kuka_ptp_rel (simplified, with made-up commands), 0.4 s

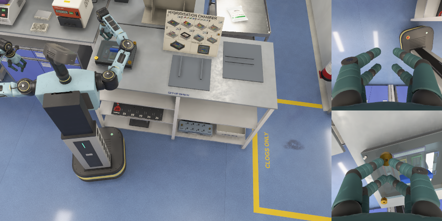R joints 84 29 -70 64 -103 103 -28, 590 -209 123, -1 0 -100, -49 -87 1, 8, tips 19 -13 130, 19 11 130, -19 6 128, -19 -6 128. L joints 115 95 -97 128 -81 105 -71, 337 371 160, 0 0 -100, -26 -97 0, 21, tips 19 19 131, 19 -19 131, -19 -19 131, -19 18 131. Torso joints 662. Base. Camera -905 -412 1660, 48 -8 -88, -12 -99 3

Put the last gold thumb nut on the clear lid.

R: PTP_REL {A1 0.10, A2 -6.52, A3 -1.34, A4 -6.15, A5 -0.90, A6 -2.11, A7 -1.22}
R: GRIP(0.0)
L: PTP_REL {A1 0.03, A2 -0.02, A3 0.03, A4 0.09, A5 0.04, A6 0.03, A7 0.12}
L: GRIP(21.4)
